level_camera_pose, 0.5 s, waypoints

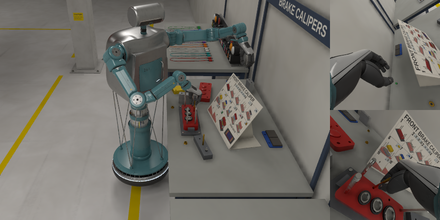R 197 970 1634, 0 100 3, 100 0 1, 0, tips 15 38 124, 17 55 126, 6 45 63. L 510 756 1757, 0 100 0, -57 0 82, 26, tips 16 -26 124, 24 -67 125, 6 -67 125. Base. Camera 1074, 1 53 85, 100 -1 0
R549742658500600503600500501000t500500500i500500500m500500500 L628689689500600500443500582026t500500500i500500500m500500500 B500500500

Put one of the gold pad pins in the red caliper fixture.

R549745658500600503600500501000t502508497i501493497
